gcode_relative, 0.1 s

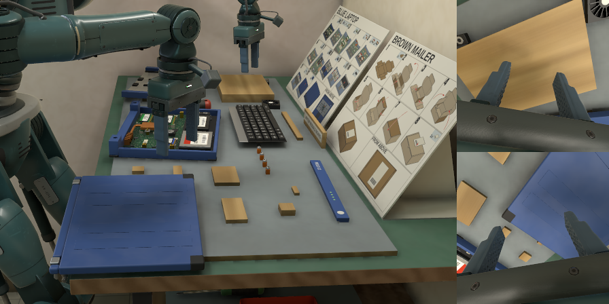R 456 -238 125, 0 0 -100, -36 -93 0, 78. L 484 491 95, 6 1 -100, -30 -95 -3, 56. Base. Camera 707 -1206 506, -15 92 -37, 98 17 3

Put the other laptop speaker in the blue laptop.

T2 G91 G1 X6.9 Y23.2 Z0.0 A0.0 B-0.4 C5.1 S55.8
